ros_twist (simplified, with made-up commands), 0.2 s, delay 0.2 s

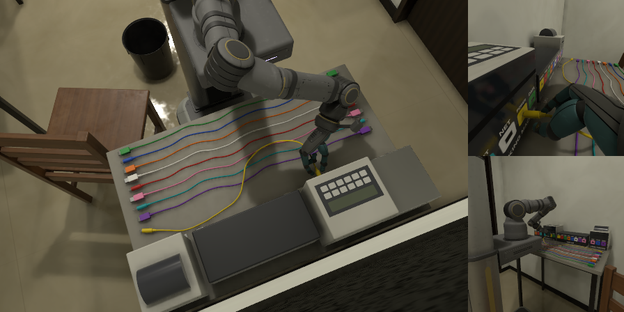R 521 98 56, 67 -1 -74, -6 -100 -4, 7, tips 12 25 105, 13 54 105, 5 36 58. Base. Camera 732 -175 974, -34 9 -94, 37 93 -5

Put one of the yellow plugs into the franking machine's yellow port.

twist: {linear: {x: -0.015, y: -0.002, z: 0.000}, angular: {x: 0.26, y: -0.02, z: 0.09}}
gripper: {position: 0.013}
thumb: {thumb_x: 0.000, thumb_y: 0.000, thumb_z: 0.000}
index: {index_x: 0.000, index_y: 0.000, index_z: 0.000}
middle: {middle_x: -0.004, middle_y: -0.003, middle_z: 0.009}
cmd_vel: {linear: {x: 0.000, y: 0.000}, angular: {z: 0.00}}
